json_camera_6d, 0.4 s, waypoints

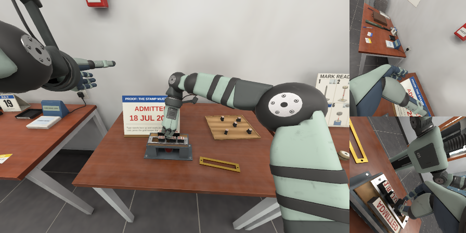R -26 70 464, -26 68 68, -5 70 -72, 4, tips 13 27 104, 13 51 105, 6 38 53, -8 35 47. L -200 -122 311, 38 -38 84, 87 -18 -47, 81, tips 13 10 103, 18 -89 104, 3 -89 105, -11 -90 102. Base. Camera 475, 0 -79 -61
{"right": {"position": [-0.026, 0.070, 0.464], "rotation": [0.963, 0.223, 0.150, -0.049, 0.696, -0.716], "gripper": 0.004, "thumb": [0.013, 0.027, 0.104], "index": [0.013, 0.051, 0.105], "middle": [0.006, 0.038, 0.053], "ring": [-0.008, 0.035, 0.047]}, "left": {"position": [-0.200, -0.122, 0.311], "rotation": [-0.327, -0.907, -0.266, 0.867, -0.176, -0.466], "gripper": 0.081, "thumb": [0.013, 0.010, 0.103], "index": [0.018, -0.089, 0.104], "middle": [0.003, -0.089, 0.105], "ring": [-0.011, -0.090, 0.102]}, "base": [0.000, 0.000, 0.000]}

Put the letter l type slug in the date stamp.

{"right": {"position": [-0.023, 0.078, 0.469], "rotation": [0.964, 0.218, 0.155, -0.049, 0.714, -0.699], "gripper": 0.000, "thumb": [0.014, 0.039, 0.100], "index": [0.015, 0.038, 0.101], "middle": [0.006, 0.037, 0.053], "ring": [-0.008, 0.035, 0.047]}, "left": {"position": [-0.200, -0.122, 0.311], "rotation": [-0.326, -0.907, -0.267, 0.868, -0.175, -0.465], "gripper": 0.081, "thumb": [0.013, 0.010, 0.103], "index": [0.018, -0.089, 0.104], "middle": [0.003, -0.089, 0.105], "ring": [-0.011, -0.090, 0.102]}, "base": [0.000, 0.000, 0.000]}
